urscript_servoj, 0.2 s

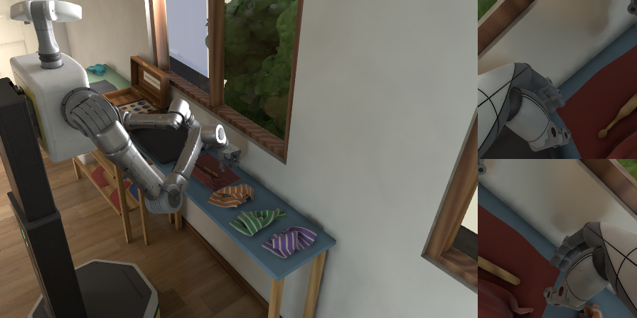R joints 21 15 -27 99 8 -81 29, 634 -161 67, -7 -1 -100, 99 11 -7, 35, tips 14 25 134, 25 76 135, 7 76 135, -11 43 71. L joints 32 16 -48 95 9 -80 51, 633 46 67, -7 1 -100, -99 10 7, 35, tips 14 -25 134, 26 -76 135, 7 -76 135, -11 -43 71. Torso joints 812. Base. Camera -284 -1373 1137, 52 65 -56, 79 -61 3
servoj([0.3642, 0.2543, -0.4626, 1.7325, 0.1310, -1.4060, 0.4984]) # right
rq_move(169) # right
set_thumb([0.014, 0.025, 0.134]) # right
set_index([0.025, 0.076, 0.135]) # right
set_middle([0.007, 0.076, 0.135]) # right
set_ring([-0.011, 0.043, 0.071]) # right
servoj([0.5527, 0.2857, -0.8317, 1.6503, 0.1575, -1.4031, 0.8967]) # left
rq_move(170) # left
set_thumb([0.014, -0.025, 0.134]) # left
set_index([0.026, -0.076, 0.135]) # left
set_middle([0.007, -0.076, 0.135]) # left
set_ring([-0.011, -0.043, 0.071]) # left
set_torso([0.812])
set_base([0.000, 0.000, 0.0000])

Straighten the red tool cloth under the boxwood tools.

servoj([0.3595, 0.2534, -0.4646, 1.7367, 0.1278, -1.4068, 0.4996]) # right
rq_move(184) # right
set_thumb([0.015, 0.029, 0.134]) # right
set_index([0.025, 0.072, 0.135]) # right
set_middle([0.007, 0.072, 0.135]) # right
set_ring([-0.011, 0.043, 0.072]) # right
servoj([0.5475, 0.2873, -0.8323, 1.6559, 0.1554, -1.4037, 0.8974]) # left
rq_move(180) # left
set_thumb([0.015, -0.028, 0.134]) # left
set_index([0.026, -0.075, 0.135]) # left
set_middle([0.007, -0.075, 0.135]) # left
